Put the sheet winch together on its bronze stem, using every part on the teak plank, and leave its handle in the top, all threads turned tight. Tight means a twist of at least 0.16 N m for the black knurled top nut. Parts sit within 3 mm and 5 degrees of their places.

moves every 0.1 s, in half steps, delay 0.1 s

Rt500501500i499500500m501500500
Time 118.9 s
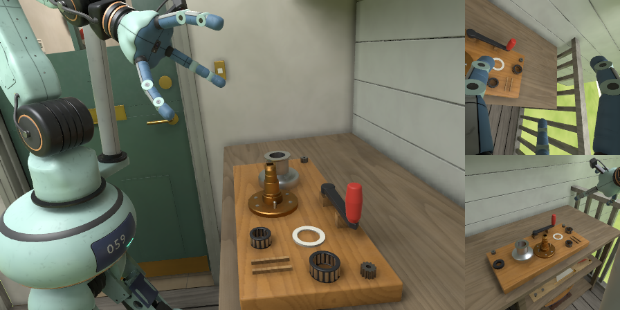C520 R486509365575554462473473408142t500418647i571541647m429541647e368443428

R502504504500500502500t500512500i490494500m510494500
R507510512498498502500
R511512517498498504500t500510499i491495499m509495499
R511512519498498504500t500507499i491495499m509495499e499496474
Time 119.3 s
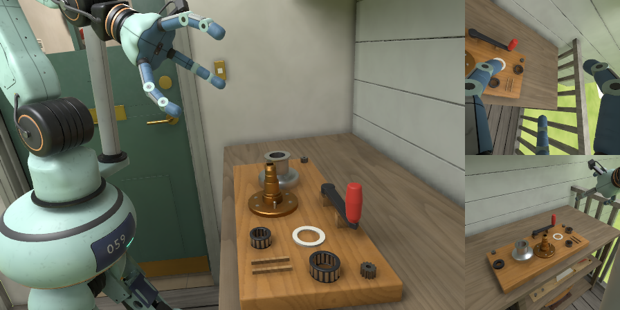C520 R487510367575555463475472407126t500429647i561535647m439535647e368443427

R515512519496500504500t500506500i490495500m510495500e495508474
R513526529494498508500t500505500i490494500m510494500
R522516543492494506500t500506500i489494500m511494500
R536532548492490510500t500507500i490494500m510494500
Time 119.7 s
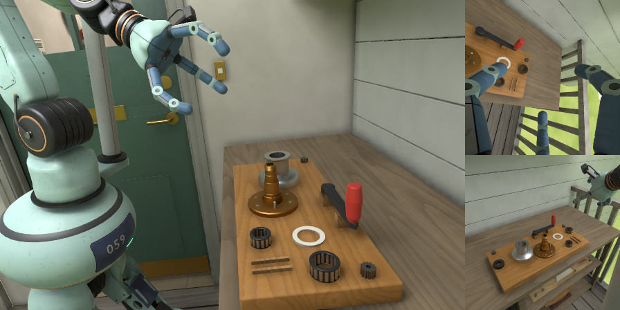C520 R489513372574557464478470407103t500437647i550529647m450529647e368442422

R543538556493488512500t500508500i490494500m510494500
R541544568493484516500t500509500i490494500m510494500
R544550576491480520500t500509500i490494500m510494500
R548554580491476522500t500509500i490494500m510494500
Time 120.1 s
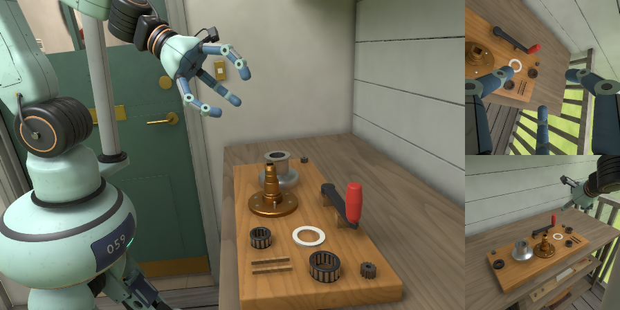C520 R498523385570564468492463407078t500447647i538522647m462522647e377440410

R546554576493474520500t500511500i490494500m510494500
R544552574493472520500t500512500i489494500m510494500
R542550574493472520500t500512500i496497500m504497500
R541548570493472520500t500512500i495497500m505497500
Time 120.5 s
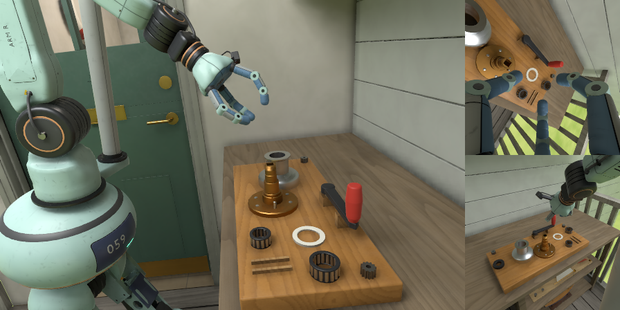C520 R507534402564573476516457411051t500461647i526515647m474515647e395438406

R541550570495472520500t500509500i499499500m501500500
R541548570495472518500t500507498i487493496m513493496
R541548570495470518500t500502500i499499500m502499500
R541548570497468516500t500508498i490495496m510494496
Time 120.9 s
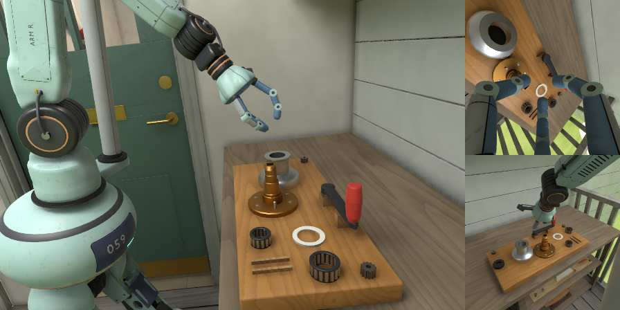C520 R516545418557581485540457419032t500472646i519511645m481511645e413440408

R541548568499468516500t500500501i504503502m496502502
R541550570499468516500t500500501
R544552572497468514500i506503502m494503502
R544552574499468512500
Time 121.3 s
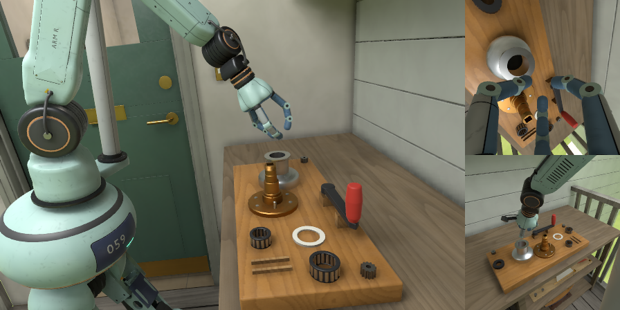C520 R526556433549587496563462432034t500474646i521512647m479512646e430445413

R546552578501468512500
R548554578501468512500
R548556580500470510500
R546556580500472508500
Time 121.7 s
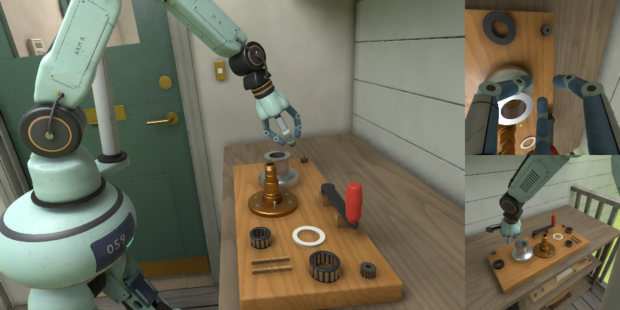C520 R536568450540591505580468449036t500474647i522513647m478513647e446454421

R542552574502476506500
R535540558502482504500
R524526537502488502500
R511512517
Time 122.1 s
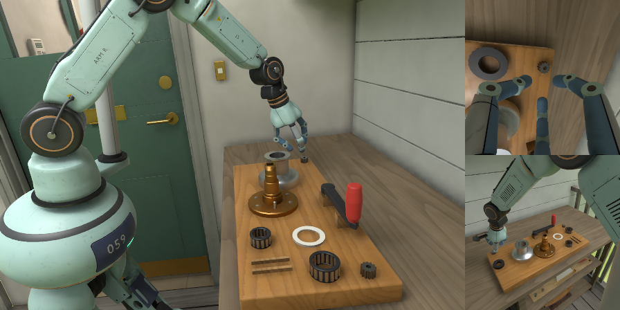C520 R544578465534593511588472462036t500474647i523513647m477513647e459466429

hold
hold
hold
R508506504498500508500
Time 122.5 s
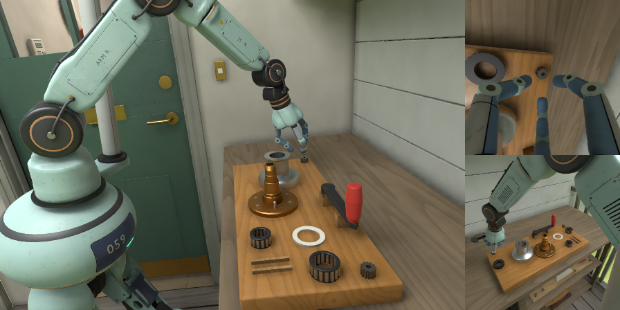C520 R545579466534593512589472463036t500474647i523513647m477513647e461468430

R516512507495500516500
R520518509493500524500
R518522509493498530500
R514528507493498528500
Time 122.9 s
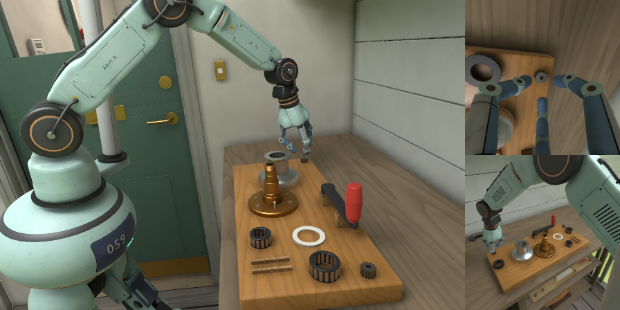C520 R548582468521597509592483464036t500474647i523513647m477513647e466474432

R510534504493500524500t500501500
R504534502t500505498i494497498m506497498
R500530500498500504500t500503500i498499500m502499500
R498516500t500505498i493496497m507496497
